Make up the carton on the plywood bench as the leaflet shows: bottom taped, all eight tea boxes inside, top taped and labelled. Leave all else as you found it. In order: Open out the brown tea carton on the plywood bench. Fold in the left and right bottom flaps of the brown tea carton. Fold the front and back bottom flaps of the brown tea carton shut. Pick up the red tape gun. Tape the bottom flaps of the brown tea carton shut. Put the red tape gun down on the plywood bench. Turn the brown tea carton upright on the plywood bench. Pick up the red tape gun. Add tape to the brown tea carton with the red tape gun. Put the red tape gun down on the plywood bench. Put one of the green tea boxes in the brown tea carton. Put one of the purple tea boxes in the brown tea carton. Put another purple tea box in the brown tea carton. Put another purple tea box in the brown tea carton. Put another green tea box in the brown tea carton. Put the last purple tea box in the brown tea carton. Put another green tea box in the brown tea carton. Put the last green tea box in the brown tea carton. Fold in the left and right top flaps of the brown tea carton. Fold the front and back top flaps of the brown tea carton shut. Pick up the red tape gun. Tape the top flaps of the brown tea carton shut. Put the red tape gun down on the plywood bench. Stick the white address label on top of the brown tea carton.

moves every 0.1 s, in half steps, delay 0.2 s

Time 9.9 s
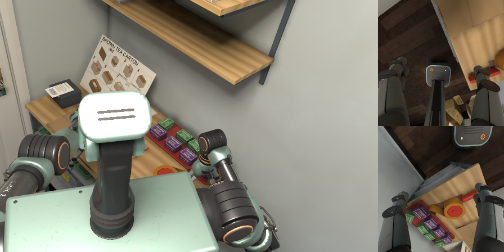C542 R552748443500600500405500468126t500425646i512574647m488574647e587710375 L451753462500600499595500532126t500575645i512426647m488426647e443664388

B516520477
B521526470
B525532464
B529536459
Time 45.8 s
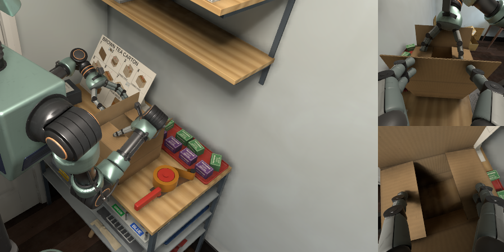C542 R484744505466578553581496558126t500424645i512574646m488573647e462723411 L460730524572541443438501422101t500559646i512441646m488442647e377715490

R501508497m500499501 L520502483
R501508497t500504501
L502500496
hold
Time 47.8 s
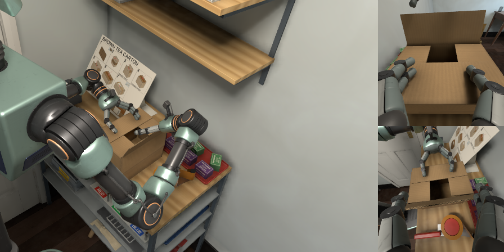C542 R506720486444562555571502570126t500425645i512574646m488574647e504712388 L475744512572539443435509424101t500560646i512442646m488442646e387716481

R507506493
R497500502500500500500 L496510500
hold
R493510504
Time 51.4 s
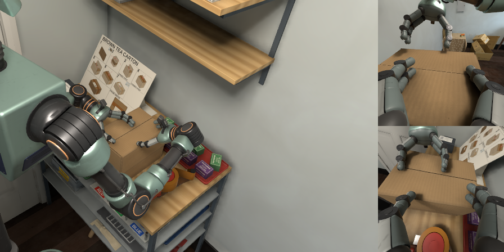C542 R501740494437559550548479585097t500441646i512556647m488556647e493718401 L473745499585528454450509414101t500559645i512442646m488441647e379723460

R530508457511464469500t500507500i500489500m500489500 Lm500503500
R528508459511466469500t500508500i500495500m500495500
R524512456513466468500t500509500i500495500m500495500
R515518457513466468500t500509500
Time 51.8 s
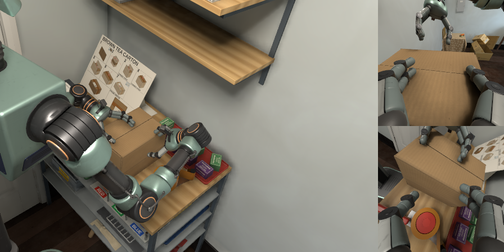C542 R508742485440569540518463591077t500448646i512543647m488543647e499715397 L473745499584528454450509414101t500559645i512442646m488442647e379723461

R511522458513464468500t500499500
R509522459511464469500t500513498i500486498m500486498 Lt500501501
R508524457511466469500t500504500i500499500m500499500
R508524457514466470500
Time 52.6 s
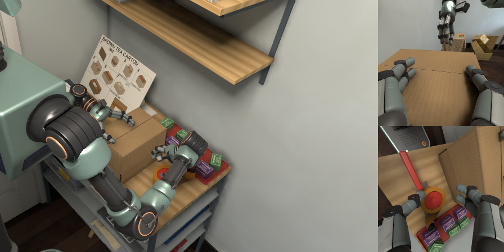C542 R514752467458586529455453576060t500460646i512538647m488538647e500715382 L473745499584528454450509414100t500559646i512442646m488442646e379723461

R498558482495482473500 Lt500501499
R494576494487490472500
R492574503483496477500
R492546503489500486500
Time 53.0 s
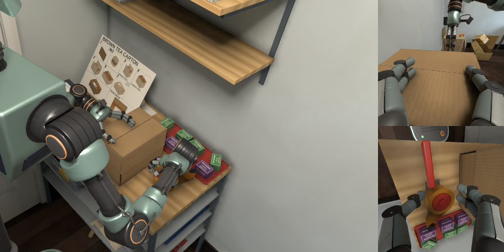C542 R516763460474594523431465563061t500460646i512539647m488539647e494717377 L473745499584528454450509414100t500559646i512442646m488442647e379723461

R497518502
R499504498499500498500 Lt500501500
hold
hold
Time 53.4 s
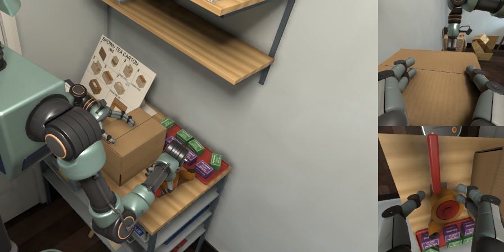C542 R515772461482597517428476565061t500460646i512539647m488539647e485721383 L473745499584528454450509414100t500559645i512442646m488442647e379723461

hold
hold
hold
R501500502
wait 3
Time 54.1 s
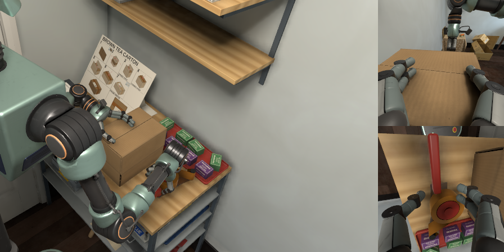C542 R515772460482597516428476564061t500460646i512539647m488539647e485721383 L473745499584528454450509414100t500559645i512442646m488442647e379723461

R499518503493500493500t500506500i500494500m500494500
R498538504486502485500t500501500i500499500m500499500
R494546506484502482500t500510499i500492499m500492499 Lt500501501m500504500
R497542507484500482500t500503500i500497500m500497500
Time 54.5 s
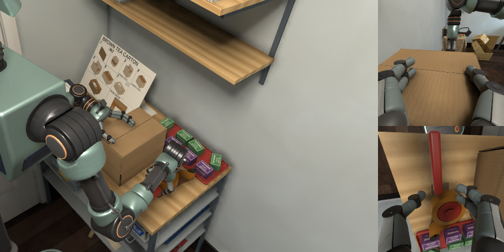C542 R515775461485598513427480565057t500462646i512537647m488537647e484722385 L473745499584528454450509414100t500559645i512442646m488442647e379723461

R496542505485500484500t500511500i500489500m500489500
R497538502489500486500t500506499i500495499m500495499 Lm500503500
R497524499t500519495i500485497m500485497 Lt500501500
R499506498498500497500t500505500i500495500m500495500
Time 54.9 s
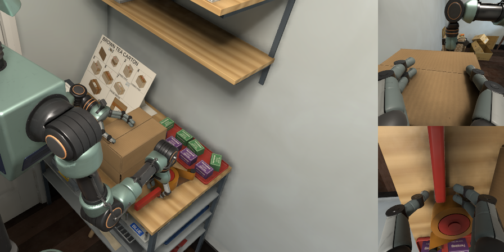C542 R515784462496600503426495567047t500468645i512532647m488532647e475724393 L473745499584528454450509414100t500559646i512442646m488443646e379723461

hold
Rt500504500i500497500m500497500 Lt500501499
Rt500519493i500485496m500485496
Rt500530485i500476491m500476491 Lm500503501
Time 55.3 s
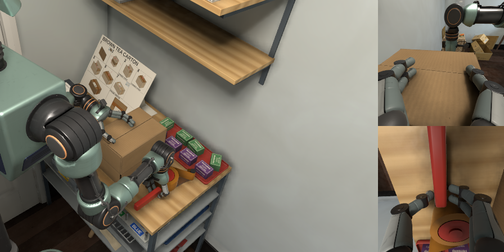C542 R515787462500600500426500567027t500478644i512523646m488522646e472725395 L473745499584528454450509414100t500559646i512442646m488442646e379723461

Rt500497502i500502501m500502501
Rt500508497i500493498m500493498
Rt500520491i500484494m500484494
Rt500529484i500477490m500477490
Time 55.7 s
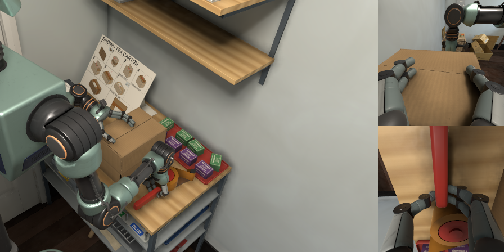C542 R515787462500600500426500567018t500483644i512519645m488518645e472725395 L473745499584528454450509414100t500559645i512442646m488442646e379723461

hold
Rt500529484i500476490m500476490
hold
Rt500528484
R499496503501500502500
R498482508501508513500
R498466515503514527500 Lm500502501
R499458522504516533500
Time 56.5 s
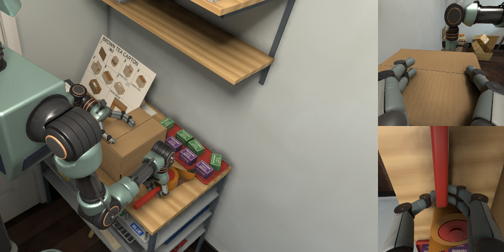C542 R514786462498600500426498568015t500485643i512518645m488517646e472725395 L473745499584528454450509414100t500559645i512442646m488442647e379723461

R499456522505518535500t500526486i500474488m500474488 Lt500501501
R500456519507518533500
R502456518507518533500
R505458516505518535500 Lm500502500
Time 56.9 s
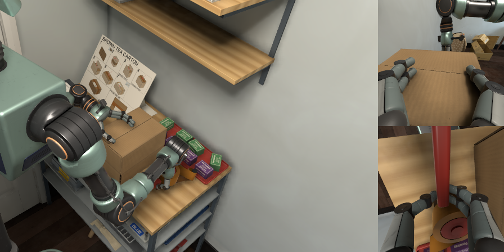C542 R514778466475597505438480576015t500486643i512519646m488518646e483722398 L473745499584528454450509414100t500559646i512442646m488442647e379723461

R508458516505518535500
R510458515505518535500
R511458514507518533500 Lt500501499
R513462513507518533500
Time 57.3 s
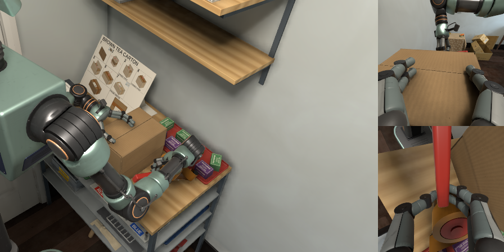C542 R514769470453587513456464582015t500486643i512519646m488518646e493718399 L473745499584528454450509414100t500559646i512442646m488442647e379723461

R516462511508518535500 Lm500502500
R518464510507518533500
R518464510507518533500
R520458509507518533500
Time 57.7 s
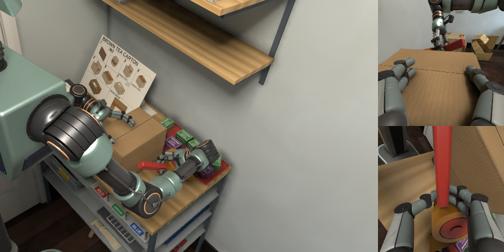C542 R517761473435572524478452585015t500486643i512519646m488518646e502713400 L473745499584528454450509414100t500559645i512442646m488442647e379723461

R520448506507518533500
R521436503506516532500
R524426504506516532500
R524422501507518533500
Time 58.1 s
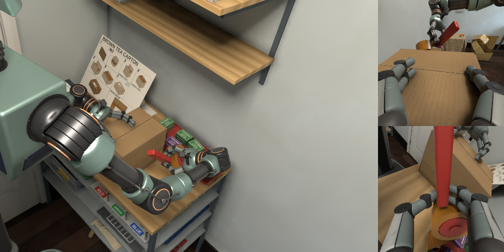C542 R522751475423553536503446584015t500486643i512519646m488518646e508709401 L473745499584528454450509414100t500559645i512442646m488442646e379723461

R526422500507518533500
R525426498507518533500 Lt500500501
R527428497507518533500
R525432494507518533500
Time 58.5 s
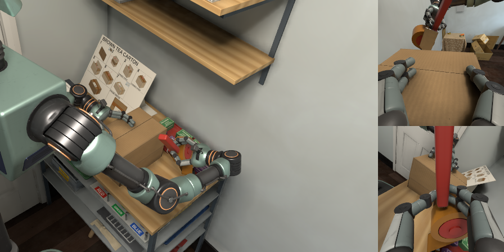C542 R527735476418531548527447581015t500486643i512519646m488517646e513704399 L473745499584528454450509414100t500559645i512442646m488442646e379723461

R523434495506518532500t500526487m500475487
R516436507504516528500
R507436522503512524500 Lm500502501
R491438546502508518500
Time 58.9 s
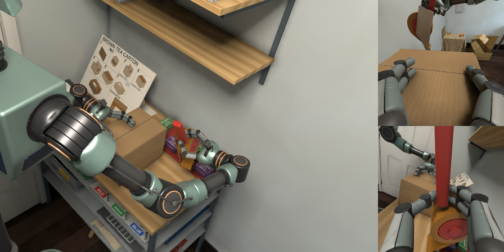C542 R533720475420509560550454574015t500485643i512518646m488517646e516702394 L473745499584528454450509414100t500559646i512442646m488442646e379723461

R479436568499504513500
R470438580495502508500
R467438587494500506500
R467436590494500506500
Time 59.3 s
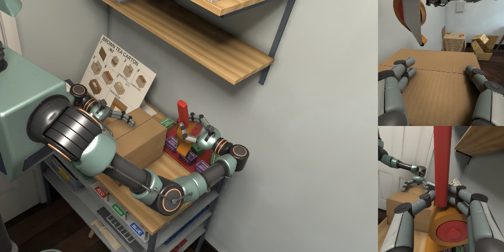C542 R531707486423500564559462571015t500484644i512517646m488516645e516702397 L473745499584528454450509414100t500559646i512442646m488442647e379723461

R464438589494500506500t500528485m500477489 Lt500501499
R460452587493502504500
R455464590493502504500
R449480591493500504500 Lm500502500
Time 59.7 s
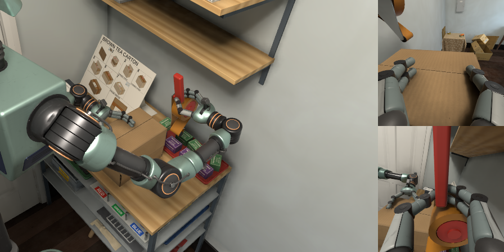C542 R524694506423500563560469574015t500484644i512517646m488516645e514701411 L473745499584528454450509414100t500559646i512442646m488442647e379723461

R444492595496500505500
R446500591496500505500
R448500582495500503500
R467498552
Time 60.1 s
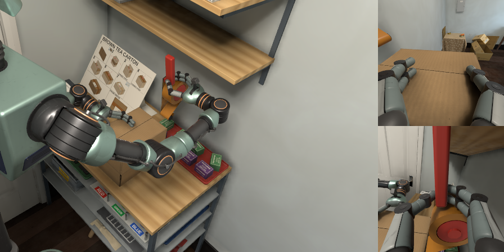C542 R514691526423499563561475575015t500484644i512517646m488516645e508698427 L473745499584528454450509414100t500559645i512442646m488442647e379723460

R484498520 Lt500500501
R498498501
R501498497 Lm500501500
hold
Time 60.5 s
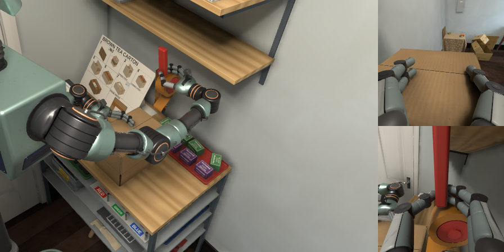C542 R507692536423500563562478576015t500484644i512517646m488516645e503695436 L473745499584528454450509414100t500559645i512442646m488442647e379723460

hold
R509534511499510506500
R517572520496518512500
R511592510496514512500
